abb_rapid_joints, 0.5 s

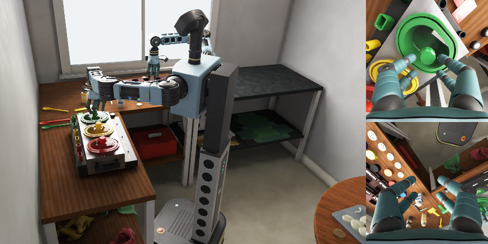R joints 125 67 -119 117 -77 88 124, 418 -282 279, 0 0 -100, -21 98 0, 40, tips 19 -28 131, 19 28 131, -19 28 131, -19 -28 131. L joints 86 17 -95 62 -90 83 -45, 573 96 163, -1 0 -100, 0 -100 0, 41, tips 18 28 131, 19 -28 131, -19 -28 131, -19 28 131. Torso joints 753. Base. Camera -447 1372 1013, 32 -81 -49, -92 -40 6
T_ROB_R: MoveAbsJ [125.3,67.4,-118.9,116.9,-76.8,88.0,123.9], vmax, fine, tool0;
T_ROB_R: g_MoveTo 40.5;
T_ROB_R: Set_thumb [18.9,-28.4,131.4];
T_ROB_R: Set_index [18.6,28.3,131.2];
T_ROB_R: Set_middle [-18.6,27.9,130.9];
T_ROB_R: Set_ring [-18.6,-27.8,130.9];
T_ROB_L: MoveAbsJ [86.2,17.2,-94.9,62.3,-90.4,83.3,-44.7], vmax, fine, tool0;
T_ROB_L: g_MoveTo 40.6;
T_ROB_L: Set_thumb [18.5,28.3,130.7];
T_ROB_L: Set_index [18.6,-28.5,131.4];
T_ROB_L: Set_middle [-18.6,-28.5,131.4];
T_ROB_L: Set_ring [-18.6,27.9,130.7];
Set_torso [753.4];
Set_base [0.0,0.0,0.0];

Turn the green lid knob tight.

T_ROB_R: g_MoveTo 40.2;
T_ROB_R: Set_thumb [19.0,-28.3,131.4];
T_ROB_R: Set_index [18.6,28.5,131.4];
T_ROB_R: Set_middle [-18.6,28.1,130.7];
T_ROB_R: Set_ring [-18.6,-28.2,131.0];
T_ROB_L: MoveAbsJ [85.7,11.5,-94.1,54.1,-90.5,83.5,26.6], vmax, fine, tool0;
T_ROB_L: g_MoveTo 40.5;
T_ROB_L: Set_index [18.6,-28.4,131.5];
T_ROB_L: Set_middle [-18.6,-28.4,131.4];
T_ROB_L: Set_ring [-18.6,28.1,130.5];
